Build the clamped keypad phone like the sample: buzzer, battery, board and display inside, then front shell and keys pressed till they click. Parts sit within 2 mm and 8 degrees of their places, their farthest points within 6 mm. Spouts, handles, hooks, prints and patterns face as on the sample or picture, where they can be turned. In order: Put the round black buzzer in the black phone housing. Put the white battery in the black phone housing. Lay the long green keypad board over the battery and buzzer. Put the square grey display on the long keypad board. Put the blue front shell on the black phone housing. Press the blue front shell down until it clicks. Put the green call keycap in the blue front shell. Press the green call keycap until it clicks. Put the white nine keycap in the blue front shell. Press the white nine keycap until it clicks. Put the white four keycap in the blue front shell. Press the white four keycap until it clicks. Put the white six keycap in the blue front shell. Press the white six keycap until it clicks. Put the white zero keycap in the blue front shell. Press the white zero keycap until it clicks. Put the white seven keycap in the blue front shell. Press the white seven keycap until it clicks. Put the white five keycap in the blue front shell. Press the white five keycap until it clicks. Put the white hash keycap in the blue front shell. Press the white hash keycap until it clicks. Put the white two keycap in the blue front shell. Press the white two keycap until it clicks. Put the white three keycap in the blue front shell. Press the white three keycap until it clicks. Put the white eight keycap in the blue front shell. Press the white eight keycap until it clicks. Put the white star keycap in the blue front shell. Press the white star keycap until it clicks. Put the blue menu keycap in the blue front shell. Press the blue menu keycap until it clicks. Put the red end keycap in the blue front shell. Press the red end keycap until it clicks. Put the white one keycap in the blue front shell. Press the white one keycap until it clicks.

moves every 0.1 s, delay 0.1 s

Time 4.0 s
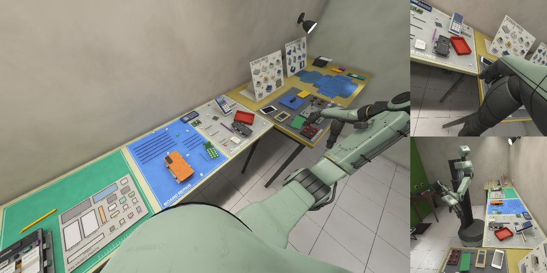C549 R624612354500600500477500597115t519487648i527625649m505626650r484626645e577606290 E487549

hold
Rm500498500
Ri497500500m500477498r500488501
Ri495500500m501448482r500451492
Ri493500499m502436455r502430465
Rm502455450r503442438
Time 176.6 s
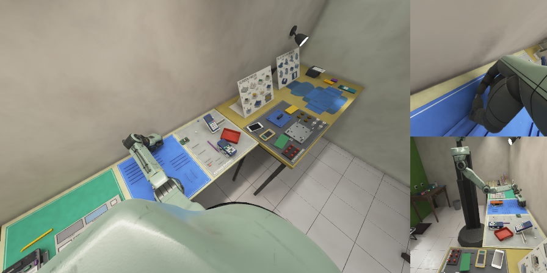C552 R414697384500600500538500593001t522540629i525569631m508552580r487549572e464642290 E540552

R519490500500502500500
R529490499500504500500m500501497r500501497
R538491499500506500500
R547493499500507500500
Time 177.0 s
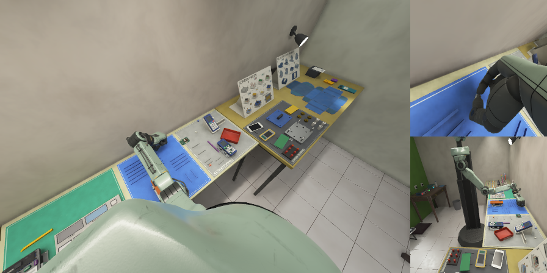C552 R426693384500600500543500590002t522540629i525569631m508553576r486550568e470647287 E540552

R552495499499507500500m500501499r500501499
R555496498499507500500
R555496498500507499500
R555496499500508499500
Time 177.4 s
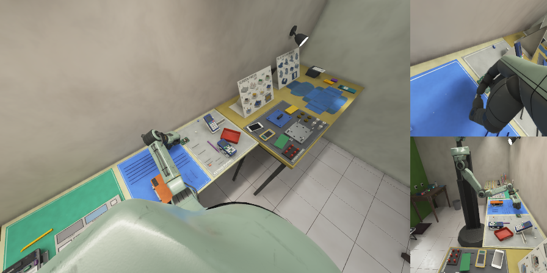C552 R450691383499600500552500585002t522540629i525569631m508554575r486551568e481653283 E540552

R555496499500508499500
R554496499500508499500
R555496499500508500500
R555496499500508500500
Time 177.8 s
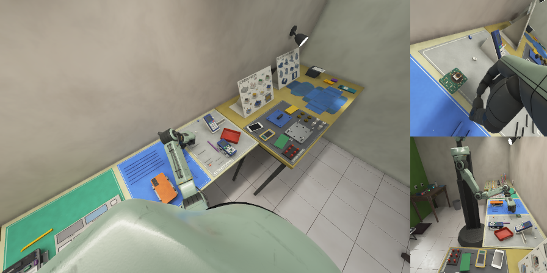C552 R474689383499600500562500578002t522540629i525569631m508554575r486551568e491657280 E540552

R555496498499507499500
R554495498499507499500
R554495499500508499500
R555496499500508499500
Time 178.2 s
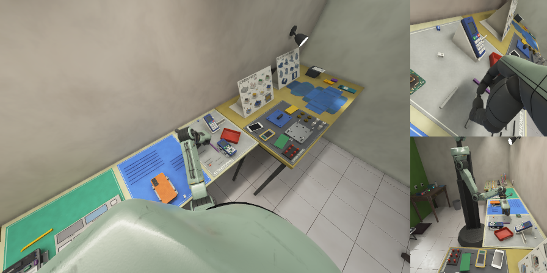C552 R498687382499600500571501571002t522540629i525569631m508554575r486551568e498658279 E540552

R555496499500508499500
R555496499500508499500
R553495499500508499500
R551496499500507499500
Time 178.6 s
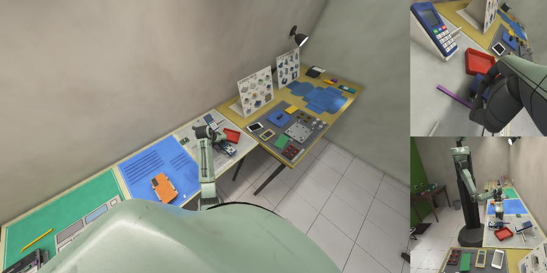C552 R523685382499600500579501562002t522540629i525569631m508554575r486551568e505658279 E540552

R545500499500506499500
R536506499500505499500
R526509499501504499500
R516509500
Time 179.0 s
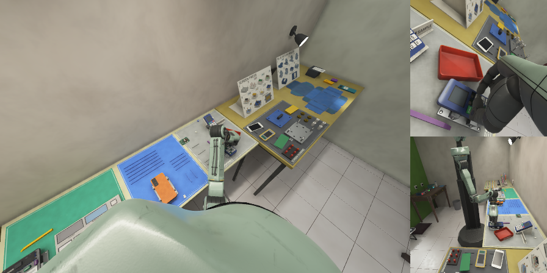C552 R539687381499600500583501555002t522540629i525569631m508554575r486551568e510658280 E540552

R507506500500501500500
hold
hold
R500500500
hold
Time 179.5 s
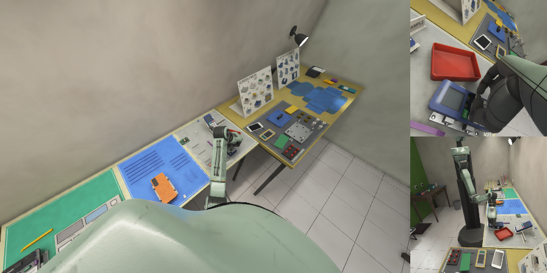C552 R541689381499600500584501555002t522540629i525569631m508554575r486551568e511658280 E540552

R500501499502498501500
R500502499506495503500
R500503499507495504500
R500503499
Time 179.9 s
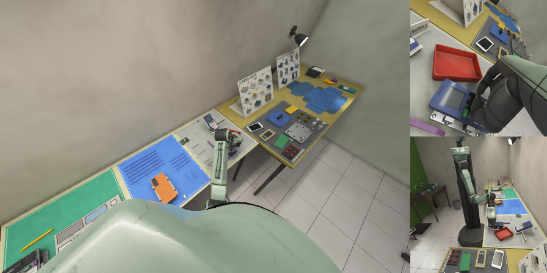C552 R541689381496600506581500559002t522540629i525569631m508554575r486551568e511660275 E540552

R500504500
R500504501
hold
hold
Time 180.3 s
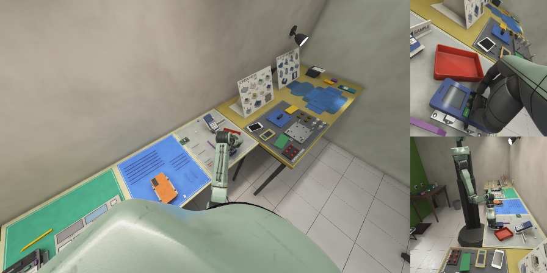C552 R541691381495600507581500559002t522540629i525569631m508554575r486551568e511660274 E540552

hold
Rt500502499i500498499
Rt500500499i500499500
Rt500499500i500501500
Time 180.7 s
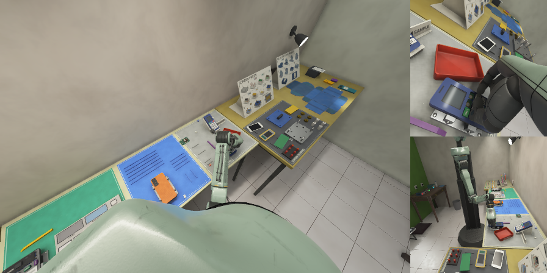C552 R541691381495600507581500559003t522540628i525570631m508554575r486551568e511660274 E540552

Rt500499500
Rt500498500i500502500
Ri499504500m500499506r500498505
Rt500499500m500498509r500499506
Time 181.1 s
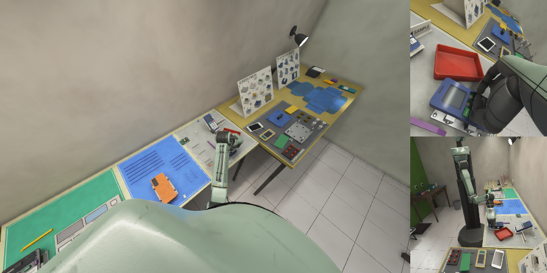C552 R541691381495600507581500559005t522539628i524572631m508554577r487551569e511660274 E540552

Rm500498509r500499506
R500499500500500499500m500500507r500499507
R500496500500501497500t500501500m500500505
R503496502500503494500r500499504
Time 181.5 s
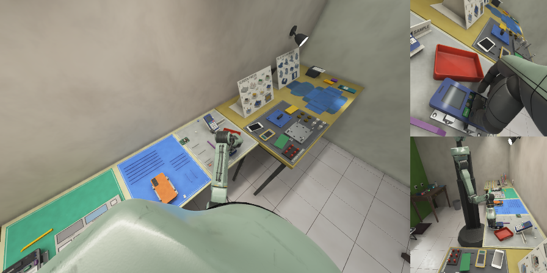C552 R541690381497600507581498559006t522539628i524574631m508552587r487549578e511660274 E540552

R508498505499505490500m500500502
R508502505499504491500
R504505503500502495500
R501511500
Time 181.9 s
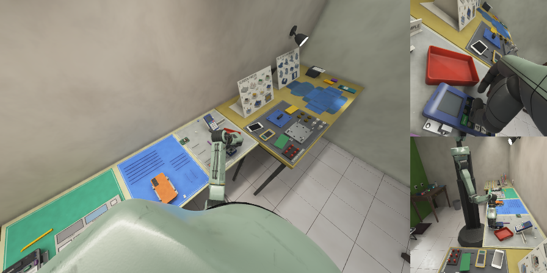C552 R544690383509599506583489554004t522540628i524574631m508552589r487548579e510659276 E540552

R500519499t500499501
R501523499t500498503
hold
Rt501496507
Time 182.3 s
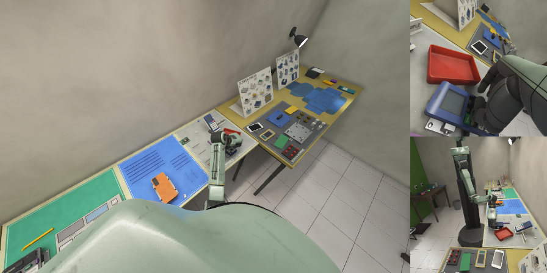C551 R544692385509599507583489554002t521542623i524574631m508552589r487548579e510660278 E540552

Rt501495508
Rt502494509
hold
R503518500t502493510
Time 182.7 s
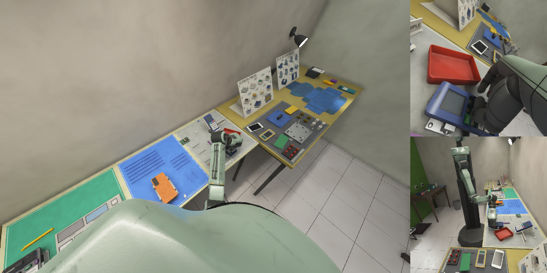C551 R544692385508599507583489554002t521542624i524574631m508552589r487548579e510660278 E540552

R503514500t502492509
R502507499t502492510
R502498499t502491509
R500490495499498499500
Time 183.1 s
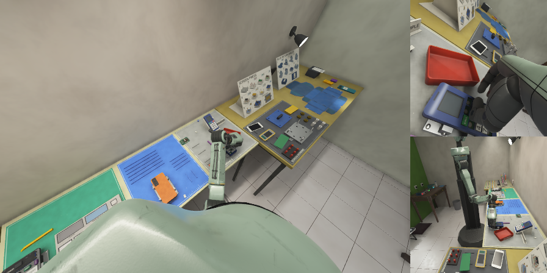C552 R544690383508599506583489554005t523540631i524574631m508552589r487548579e510659277 E540552

R497484489500494499500
R495480482500489500500t499499499
R494479475500485500500t499505495
R494486473500484500500t499506494
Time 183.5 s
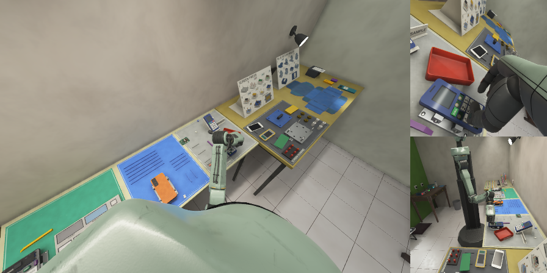C552 R543682376508599507574489566009t523535633i524574631m508552589r487548579e510662269 E540552

R494498475500484500500
R495505480500487500500
R496506486500491500500
R498504492500495500500
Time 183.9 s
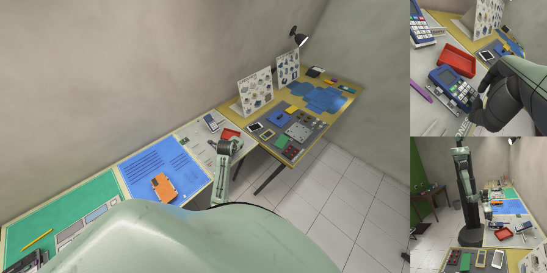C552 R540682367507599509559489580005t523539629i524574631m508552589r487548579e510664258 E540552

hold
hold
hold
B503500499
B511500498
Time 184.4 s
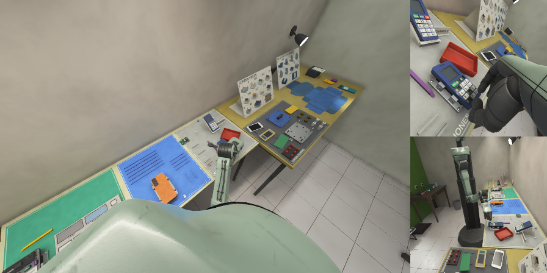C552 R540683366507599509558489580005t523539629i524574631m508552589r487548579e510665257 E540552

B522500496
B533500494
B543500491
B550499490
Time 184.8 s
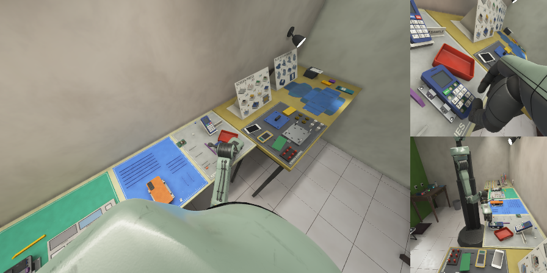C552 R540682366507599509558488580005t523539629i524574631m508552589r487548579e512665259 E540552

B554499489
B556499491
B555500491
B552500491
